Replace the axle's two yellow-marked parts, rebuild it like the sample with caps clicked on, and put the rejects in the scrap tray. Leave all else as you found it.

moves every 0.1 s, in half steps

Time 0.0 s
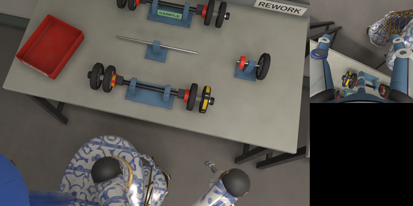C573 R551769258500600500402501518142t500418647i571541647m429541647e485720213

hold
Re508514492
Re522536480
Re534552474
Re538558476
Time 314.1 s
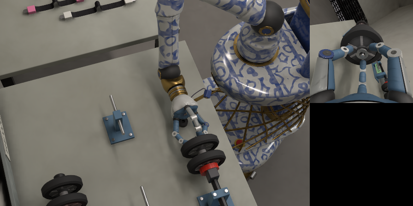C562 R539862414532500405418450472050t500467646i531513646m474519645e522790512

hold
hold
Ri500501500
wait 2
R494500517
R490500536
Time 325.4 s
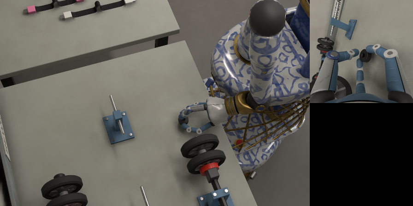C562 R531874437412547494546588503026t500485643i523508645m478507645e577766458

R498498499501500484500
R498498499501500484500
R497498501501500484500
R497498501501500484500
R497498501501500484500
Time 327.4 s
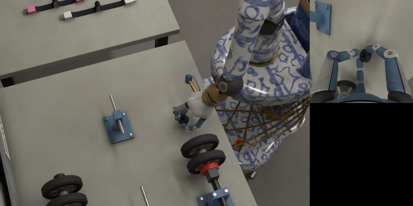C562 R529874437451587497587549506026t500485643i523508645m478507645e576753484

R497500501501500484500
R496500502501500484500
R496500500501500484500
R498502499501500484500
R497500501501500484500
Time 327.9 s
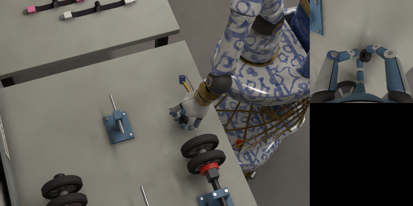C562 R529875436466594498594534506026t500485643i523508645m478507645e572753486

R497500501501500484500
R497500501501500484500
R497502501501500484500
R497500501501500484500
R497500501502500485500
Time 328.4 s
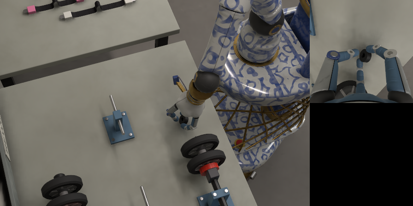C562 R529875436479598499597522507026t500485643i523508645m478507645e567755488

R497500501502500485500
R497502498501500484500
R497502501501500484500
R497500501501500484500
R498500499499500486500
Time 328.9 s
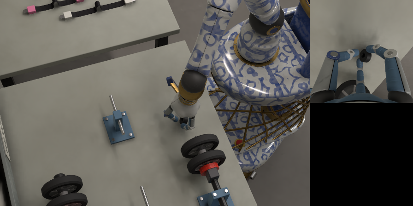C562 R528875436494600500600506507026t500485643i523508645m478507645e560757490

R498502499501500484500
R497502501501500484500
R497502501501500484500
R497500501501500484500
R498502499499500486500
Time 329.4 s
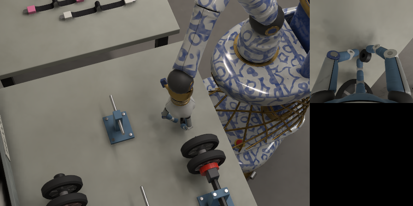C562 R528876436509600501599491507026t500485643i523508645m478507645e553761491

R498506499500500488500
R497508501501500491500
R494508501
R493504500
R496502500
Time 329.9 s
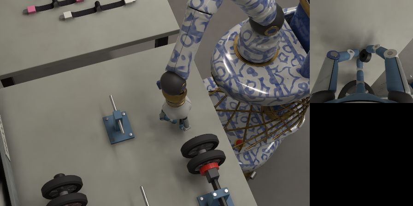C562 R527877436514599501599486507026t500485643i523508645m478507645e549764491

hold
hold
hold
Rt500498500i489498496m510498496
R497500501t500492502i496501499m504502499
R496500500t500486503i502505501m496506501
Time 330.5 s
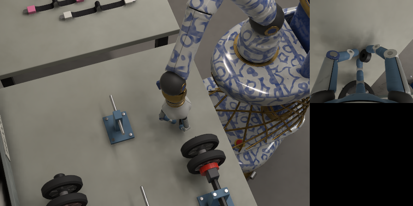C562 R527877436514599501599486507027t500483643i523508645m478507645e548764491

R496500500t500486504i505507502m494507502
R496500500i505507501m494508501
Rm496506501
Ri501502500m499503500
Rt500499500
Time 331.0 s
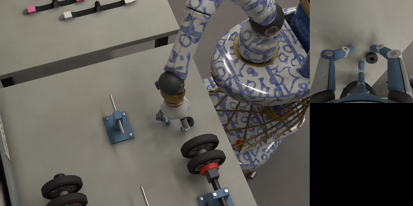C562 R526878436514599501599486507048t500469647i528516646m472516647e548764491

hold
hold
hold
R500482500
R500466500
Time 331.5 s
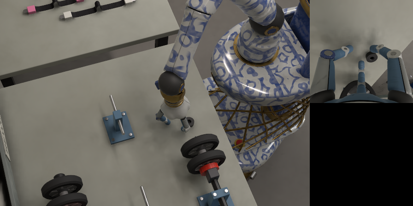C562 R526876436514599501599486507048t500468647i527516646m472516647e549764492

R500460500
R500462500500504500500t500498500i501500500m499500500
R500472500501512503500
R502482501502520504500
R502490501502528504500
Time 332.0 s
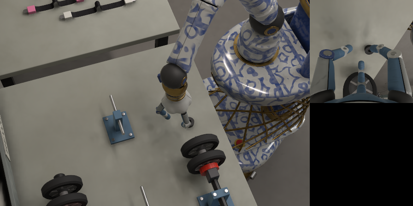C562 R526868436512599500599488499050t500467647i528516646m471516647e554760493

R500492500501536506500
R502494501503538507500
R503494499503538507500
R504494500503538507500
R504494500502538508500
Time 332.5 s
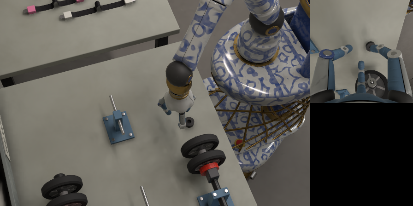C562 R526866436507600499594493468050t500466647i528516646m471516647e560757492

R506496501500538507500
R507498500501538506500
R507500500501536503500
R506500501501534498500
R505500503496532488500
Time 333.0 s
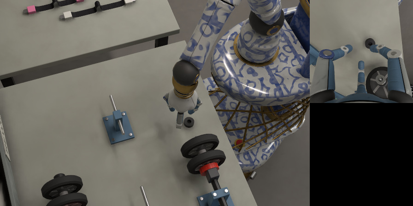C562 R528866436503600499576497435050t500466647i528516646m471516647e564755492

R504500500489528479500
R503500502487526476500
R503500502487526476500
R503500502487526476500
R503500502486526473500
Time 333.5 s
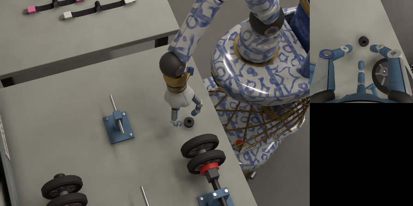C562 R530866436522597485553476419050t500466647i528516646m471516647e559757495

R503500502486526473500
R503500502487526476500
R505498503487526476500
R505498503488526474500
R505500503488526474500
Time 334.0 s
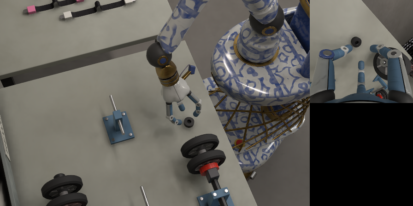C562 R531865437538586467524456413050t500466647i528516646m471516647e553759501

R505500503487528476500
R505498503485528474500
R505498503485526474500
R505500503487526476500
R505500503487526476500
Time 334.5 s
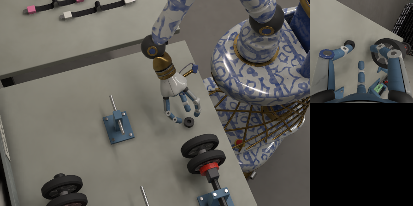C562 R533864437546571447490444418050t500466647i528516646m471516647e548762508

R505498503487526476500
R506498501488526474500
R506500501488526474500
R506500501487526476500
R505502503487526476500e484518526
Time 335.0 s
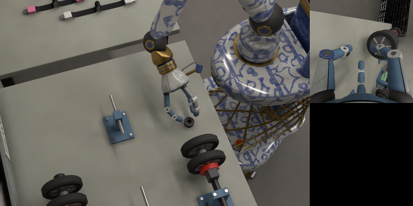C562 R534864437545553428457442431050t500466647i528516646m471516647e543766516

R505506503487526476500
R505508503487526476500
R503508502487526476500
R502508501489526477500
R502512501489522479500
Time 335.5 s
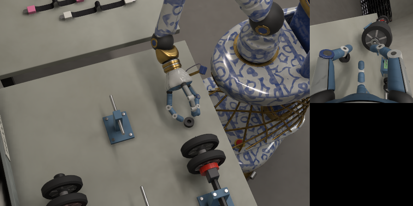C562 R535865437535534413429449451050t500466647i528516646m471516647e538773524

R502518501492514486500
R502524501495508492500
R502528501
R500532500
R500534500
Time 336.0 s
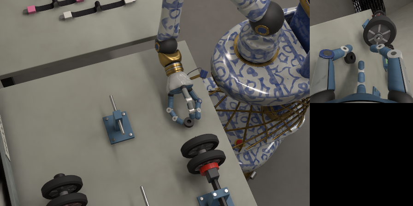C562 R535872437531528409423452459050t500466647i528516646m471516647e531782528

R500530500
R500518500
hold
R500502500m498500500
hold
Rm497499500
hold
R500502500t500504499i498499500m500497500
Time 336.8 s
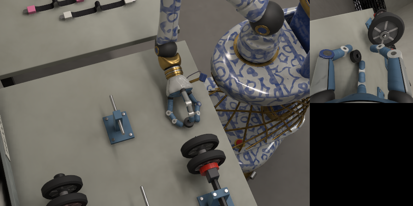C562 R535876437531528409423452459049t500466647i528516646m474517646e528785529

Rt500506499i496498500m502496500
Rt500506500
Rt500504500i496498500m502496500
Rt500504500i496498500m502497500
Rt500504500i496498500m502497501
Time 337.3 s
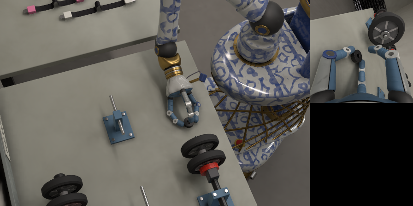C562 R535876437531528409423452459038t500473647i523513646m477515646e528786529

Rt500501500i499499500m500498500
Rt500504498i495497497m505495497
Rt500505497i495497497m507494496
Rt500504498i496498498m505496498
Rt500505499i498499500m504495499
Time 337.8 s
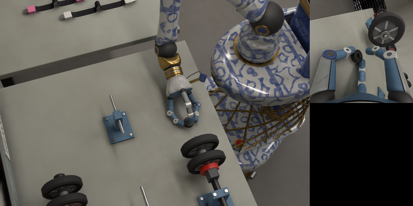C562 R535876437531528409423452459032t500474646i518510644m479515646e528786529

hold
hold
R500498500506500501500
R498494499511500505500
R498492499513500506500
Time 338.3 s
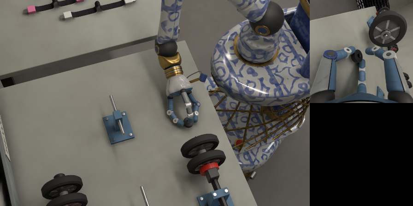C562 R535876437530534411424453456032t500475646i517510644m479515646e530783527

R499494502514500504500
R500494500514500504500
R500492500514500504500
R497492501514500504500
R497494501516500505500
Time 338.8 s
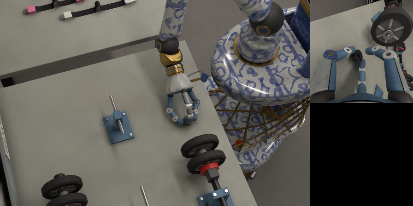C562 R534875437529545416425456451032t500475646i517510644m479515646e536774522

R500494500515500507500
R500492500513500506500
R500494500514500504500
R498496499516500505500
R498496499516500505500m504493498
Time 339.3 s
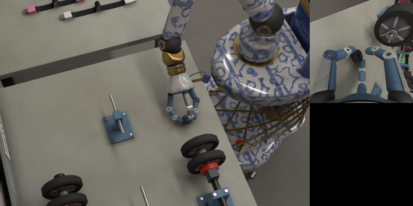C562 R534873437526559424428459444032t500475646i517510644m479515646e544766516

R500496500514500504500
R500496500514500504500
R498496499516500505500
R498498499516500505500
R498498499514500504500
